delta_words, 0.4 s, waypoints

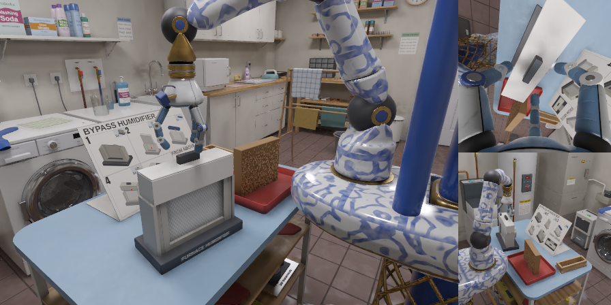R -104 202 632, 0 100 -1, -68 1 73, 76, tips 0 -48 147, 38 23 147, -39 23 147. Base. Camera 1294, 0 34 94, 100 1 0

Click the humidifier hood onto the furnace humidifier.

R right 15 up 51 away 2 tipaway 0 open 5t500499500i503502500m497501500
